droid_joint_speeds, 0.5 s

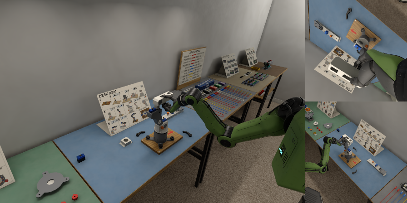R joints 31 21 109 -91 -160, 636 -367 331, 91 -41 -1, -2 -3 -100, 29, tips 16 24 125, 23 68 126, 7 68 125, -11 43 56. Torso joints 757. Base. Camera 389 576 826, 28 -84 -46, -93 -35 6

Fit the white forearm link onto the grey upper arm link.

[-0.03, 0.00, -0.01, 0.04, 0.01, 0.85, 0.000, 0.000, 0.000, 0.000, 0.000, 0.000, 0.000, 0.000, 0.000, 0.000, 0.000, 0.000, 0.000, 0.000, 0.000, 0.000]
